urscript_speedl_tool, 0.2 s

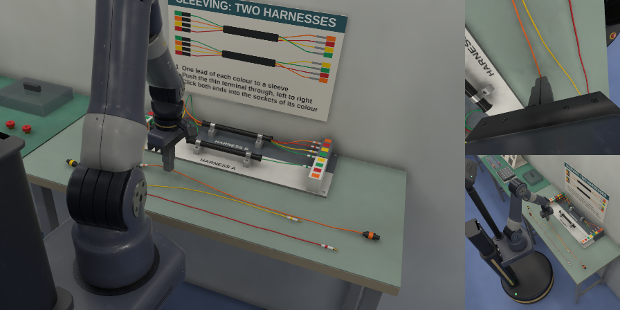R -130 654 922, -1 100 0, -45 0 -90, 0. Base. Camera 691, 3 55 83, 100 -6 0

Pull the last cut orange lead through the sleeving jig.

speedl(in_tool([-0.001, -0.017, -0.205, 0.01, 0.01, 0.48]), a=5)
rq_move(255)
set_base([0.000, 0.000, 0.00])
